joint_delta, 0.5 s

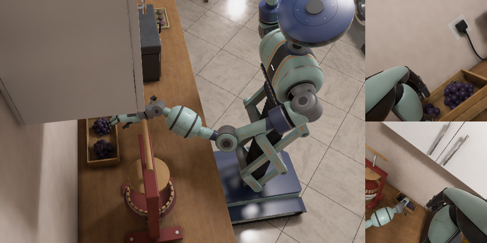R joints 167 2 -94 44 -59 116 -131, 314 -3 734, 0 0 -100, 100 0 0, 96, tips 15 -12 123, 21 106 124, 4 106 125, -13 107 122. L joints 54 1 -34 62 -2 -52 33, 798 44 107, 43 -2 -90, -90 7 -43, 35, tips 15 -22 124, 21 -72 125, 4 -72 125, -13 -72 122. Torso joints 461. Camera 731 1001 1450, -13 -57 -81, -98 17 4

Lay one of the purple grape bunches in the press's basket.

R500501500503501499502500 L501498449401478591571500t500500500i500500500m500500500r500499500
